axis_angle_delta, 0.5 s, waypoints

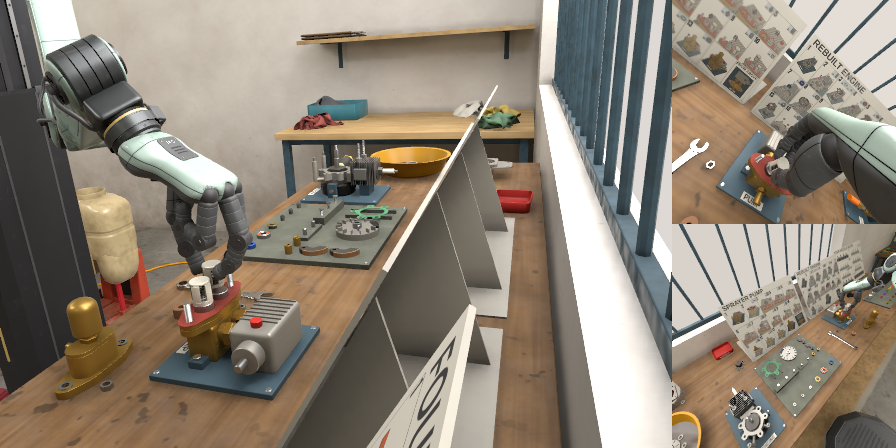R 582 -345 117, 0 -6 -100, 100 -1 0, 16, tips 20 39 149, 31 72 150, 8 75 149, -13 51 68. Base. Camera 936 -872 363, -32 89 -32, 95 31 -7

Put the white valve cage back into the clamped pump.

position: 0.4 0.1 -0.2; rotation: 0.06 0.93 -0.36 0.1; gripper: 0.1; thumb: 0.0 0.6 -0.1; index: 0.0 -0.2 -0.1; middle: 0.0 -0.3 -0.1; ring: 0.0 0.0 0.0
base: 0.0 0.0 0.0
